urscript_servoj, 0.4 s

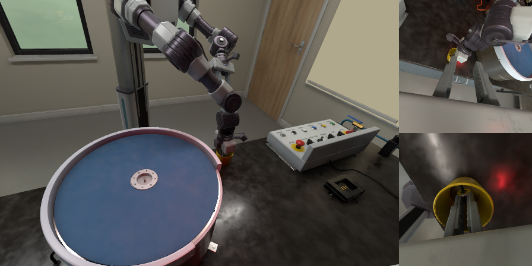R joints 75 25 -126 56 -41 10 -93, 576 -272 11, 6 6 -100, 69 -73 0, 8. L joints 55 15 -64 111 -52 -44 -73, 507 -151 288, 44 -68 -59, -67 -68 28, 34. Torso joints 867. Camera 661 -908 610, -25 77 -59, 92 37 9
servoj([1.3026, 0.4430, -2.2036, 0.9853, -0.7112, 0.1730, -1.6220]) # right
rq_move(235) # right
servoj([0.9628, 0.2601, -1.1247, 1.9290, -0.9145, -0.7738, -1.2657]) # left
rq_move(172) # left
set_torso([0.867])

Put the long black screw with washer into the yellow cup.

servoj([1.2815, 0.4295, -2.2067, 0.9506, -0.6975, 0.1810, -1.6297]) # right
rq_move(255) # right
servoj([0.9624, 0.2603, -1.1246, 1.9285, -0.9136, -0.7732, -1.2668]) # left
